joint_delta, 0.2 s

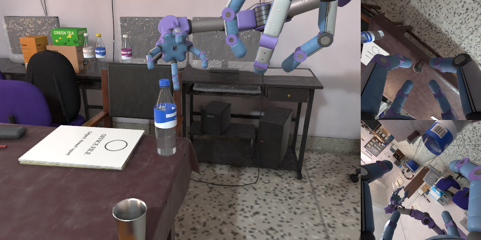R joints 5 69 69 -70 97 -31, 566 -547 1065, 45 83 -33, -88 47 -2, 160, tips 0 -90 179, 89 0 179, 0 90 179, -90 0 179. L joints 79 -18 41 80 -154 35, 740 -28 1203, 0 -29 -96, -58 78 -23, 60, tips 0 40 179, 40 0 179, 0 -40 179, -40 0 179. Camera 1147 317 1307, -52 -76 -39, -82 57 -1

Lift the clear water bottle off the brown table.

R494462463532483385501t500500500i500500500m500500501r500500501 L506502491507495463500i500500500m500500500r500500500
